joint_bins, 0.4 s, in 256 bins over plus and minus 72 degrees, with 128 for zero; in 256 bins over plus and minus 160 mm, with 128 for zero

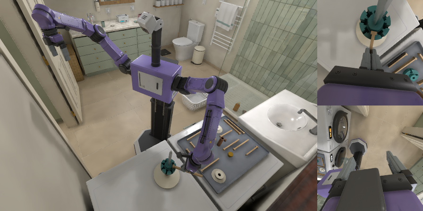R joints 169 37 27 63 68 159 113, 431 -414 581, 0 0 -100, 0 -100 0, 94. L joints 147 40 -9 89 5 -62 93, 502 436 170, 7 -29 -95, -99 -17 -2, 7. Torso joints 823. Base. Camera 906 457 1022, -64 -31 -70, -47 88 4

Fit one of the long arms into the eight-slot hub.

128 128 128 128 128 128 128 255 127 128 129 127 128 128 127 0 128 128 128 128
